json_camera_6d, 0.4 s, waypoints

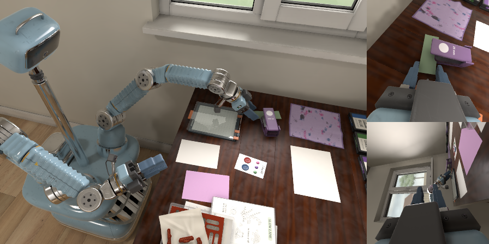R -69 123 747, 89 -44 11, 20 60 77, 26. L 289 -39 1015, 71 49 50, -1 72 -69, 45. Camera 1480, 0 -68 -73
{"right": {"position": [-0.069, 0.123, 0.747], "rotation": [0.404, 0.669, -0.624, 0.197, 0.602, 0.774], "gripper": 0.026}, "left": {"position": [0.289, -0.039, 1.015], "rotation": [0.702, -0.487, -0.521, -0.013, 0.722, -0.692], "gripper": 0.045}}

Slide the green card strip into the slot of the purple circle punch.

{"right": {"position": [-0.069, 0.123, 0.747], "rotation": [0.404, 0.669, -0.623, 0.198, 0.602, 0.774], "gripper": 0.026}, "left": {"position": [0.288, -0.029, 1.004], "rotation": [0.702, -0.481, -0.525, -0.013, 0.728, -0.686], "gripper": 0.043}}
